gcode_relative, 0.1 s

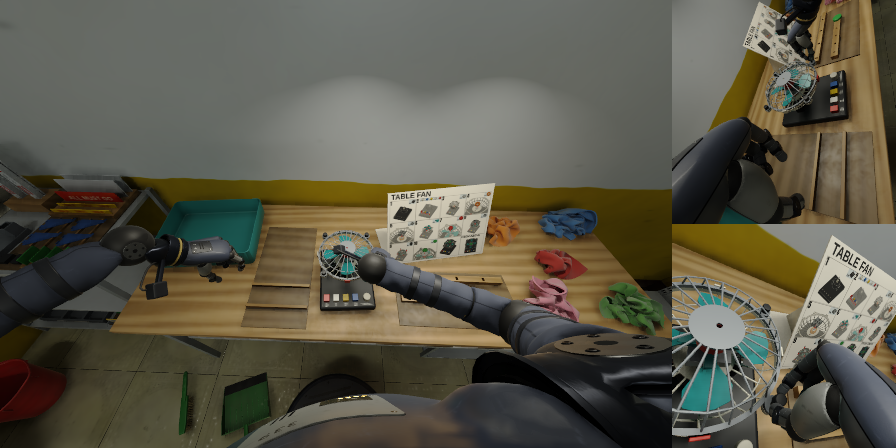R 449 -205 152, 2 4 -100, 75 -66 -1, 3, tips 15 35 123, 16 60 125, 7 45 63, -10 43 56, -22 41 51. L 449 200 290, 0 0 -100, -36 93 0, 26, tips 15 -19 125, 15 -75 125, 6 -43 74, -10 -40 66, -22 -39 59. Camera 124 -15 823, 62 -13 -77, -21 -98 0

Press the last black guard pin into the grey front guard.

T1 G91 G1 X-0.1 Y-0.4 Z-0.1 A0.0 B0.0 C0.0 S0.0
T2 G91 G1 X0.0 Y0.0 Z0.0 A0.0 B0.0 C0.0 S25.5
